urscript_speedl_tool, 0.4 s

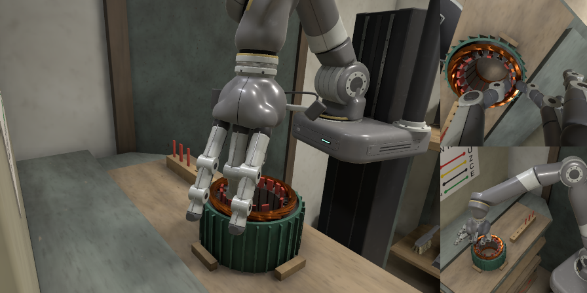R 42 215 417, -5 99 -9, -42 -11 -90, 8, tips 0 -17 176, 30 102 174, 0 14 178, -30 101 174. Camera 363, 1 33 95, 100 -3 0

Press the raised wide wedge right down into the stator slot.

speedl(in_tool([-0.001, -0.014, -0.033, 0.00, 0.00, 0.00]), a=5)
rq_move(229)
set_thumb([0.000, 0.000, 0.000])
set_index([0.000, 0.036, -0.027])
set_middle([0.000, -0.003, 0.000])
set_ring([0.000, 0.041, -0.032])
